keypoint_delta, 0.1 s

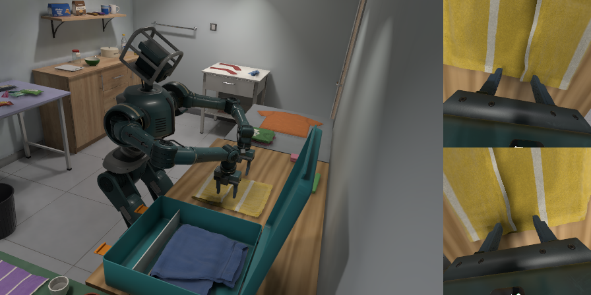R 94 810 1181, 5 99 10, 93 -1 -35, 64. L 164 812 1384, -3 99 -11, -93 1 35, 61. Base. Camera 1646, 4 45 89, 100 -9 0

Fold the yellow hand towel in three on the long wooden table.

R540497478511501497491501504 L546498489508500499495499504 B500500500
